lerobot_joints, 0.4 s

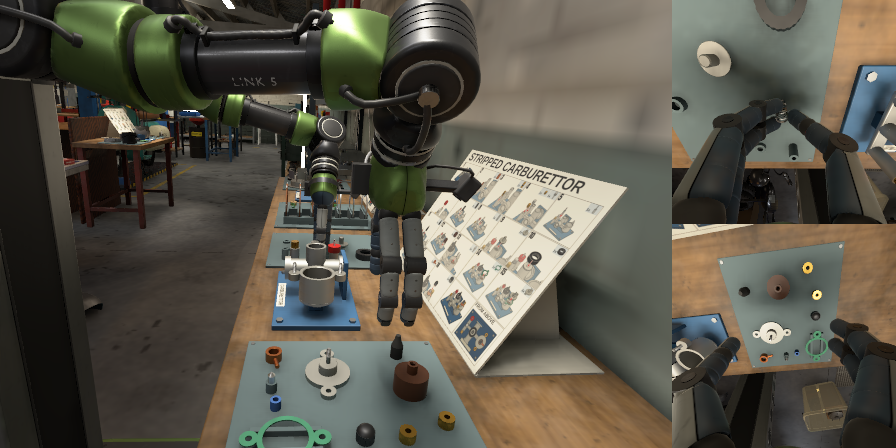R joints 14 4 89 40 -101 81, 480 -247 147, 0 0 -100, 0 -100 0, 99, tips 0 -59 145, 12 57 147, -12 57 147. L joints 8 -1 77 39 -87 72, 427 200 42, 0 0 -100, -7 -100 0, 5, tips 0 12 146, 12 -10 148, -12 -10 148. Torso joints 826. Base. Camera 388 -641 331, 8 96 -28, 100 -7 6
{"right_j1.pos": 13.7, "right_j2.pos": 4.3, "right_j3.pos": 88.8, "right_j4.pos": 39.5, "right_j5.pos": -101.0, "right_j6.pos": 81.1, "right_grip.pos": 79, "right_thumb_x.pos": 0.0, "right_thumb_y.pos": -58.7, "right_thumb_z.pos": 145.4, "right_index_x.pos": 11.5, "right_index_y.pos": 57.5, "right_index_z.pos": 146.7, "right_middle_x.pos": -11.5, "right_middle_y.pos": 57.5, "right_middle_z.pos": 146.7, "left_j1.pos": 8.0, "left_j2.pos": -1.0, "left_j3.pos": 76.9, "left_j4.pos": 38.9, "left_j5.pos": -86.6, "left_j6.pos": 71.6, "left_grip.pos": 4, "left_thumb_x.pos": 0.0, "left_thumb_y.pos": 12.2, "left_thumb_z.pos": 146.3, "left_index_x.pos": 11.5, "left_index_y.pos": -9.8, "left_index_z.pos": 147.8, "left_middle_x.pos": -11.5, "left_middle_y.pos": -10.0, "left_middle_z.pos": 147.9, "t1.pos": 825.6, "forward.pos": 0.0, "left.pos": 0.0, "turn_left.pos": 0.0}

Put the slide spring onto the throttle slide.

{"right_j1.pos": 13.7, "right_j2.pos": 4.3, "right_j3.pos": 88.8, "right_j4.pos": 39.5, "right_j5.pos": -101.0, "right_j6.pos": 81.1, "right_grip.pos": 79, "right_thumb_x.pos": 0.0, "right_thumb_y.pos": -59.0, "right_thumb_z.pos": 145.4, "right_index_x.pos": 11.5, "right_index_y.pos": 57.6, "right_index_z.pos": 146.0, "right_middle_x.pos": -11.5, "right_middle_y.pos": 57.6, "right_middle_z.pos": 146.1, "left_j1.pos": 8.0, "left_j2.pos": -1.4, "left_j3.pos": 78.2, "left_j4.pos": 38.9, "left_j5.pos": -87.4, "left_j6.pos": 72.2, "left_grip.pos": 0, "left_thumb_x.pos": 0.0, "left_thumb_y.pos": 6.2, "left_thumb_z.pos": 143.3, "left_index_x.pos": 11.5, "left_index_y.pos": -5.8, "left_index_z.pos": 144.8, "left_middle_x.pos": -11.5, "left_middle_y.pos": -4.6, "left_middle_z.pos": 144.8, "t1.pos": 825.6, "forward.pos": 0.1, "left.pos": 0.1, "turn_left.pos": 0.0}
